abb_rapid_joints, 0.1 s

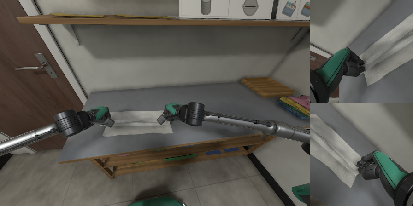R joints 64 62 -75 131 28 -69 69, 469 -142 861, 13 2 -99, 98 11 13, 0, tips 17 49 120, 29 54 125, 4 53 124, -13 49 121, -27 51 109. L joints 64 64 -74 127 28 -62 65, 493 162 858, 16 -2 -99, -97 16 -16, 0, tips 14 -41 124, 21 -53 126, 3 -50 126, -13 -47 122, -28 -49 109. Torso joints 225. Base. Head -9 34. Camera 151 -13 1281, 72 -12 -68, -15 -99 2
T_ROB_R: MoveAbsJ [64.5,61.9,-74.8,131.2,27.5,-68.8,69.4], vmax, fine, tool0;
T_ROB_R: g_MoveTo 0.0;
T_ROB_R: Set_thumb [16.9,48.9,120.4];
T_ROB_R: Set_index [28.5,54.1,125.0];
T_ROB_R: Set_middle [4.2,53.2,124.3];
T_ROB_R: Set_ring [-12.8,48.8,121.4];
T_ROB_R: Set_little [-27.2,51.0,108.8];
T_ROB_L: MoveAbsJ [64.2,64.0,-74.1,127.4,28.1,-62.0,64.5], vmax, fine, tool0;
T_ROB_L: g_MoveTo 0.0;
T_ROB_L: Set_thumb [13.9,-40.6,124.4];
T_ROB_L: Set_index [21.4,-52.6,126.3];
T_ROB_L: Set_middle [3.5,-50.5,125.5];
T_ROB_L: Set_ring [-12.7,-47.3,121.6];
T_ROB_L: Set_little [-28.0,-49.2,109.0];
Set_torso [225.3];
Set_base [0.0,0.0,0.0];
Set_head [-8.6,34.4];

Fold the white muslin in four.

T_ROB_R: MoveAbsJ [64.7,62.0,-74.4,131.3,27.4,-68.7,69.3], vmax, fine, tool0;
T_ROB_R: Set_thumb [19.2,71.2,107.1];
T_ROB_R: Set_index [19.3,37.8,116.9];
T_ROB_R: Set_middle [4.4,45.6,120.7];
T_ROB_R: Set_ring [-12.8,48.7,121.4];
T_ROB_R: Set_little [-27.1,51.0,108.8];
T_ROB_L: MoveAbsJ [64.5,64.0,-73.7,127.4,28.0,-61.9,64.5], vmax, fine, tool0;
T_ROB_L: Set_thumb [19.9,-76.8,104.0];
T_ROB_L: Set_index [18.9,-29.6,114.9];
T_ROB_L: Set_middle [4.9,-40.7,120.4];
T_ROB_L: Set_ring [-12.7,-48.0,121.6];
T_ROB_L: Set_little [-27.9,-49.7,109.0];
Set_base [-0.1,0.0,0.0];
Set_head [-8.8,34.4];
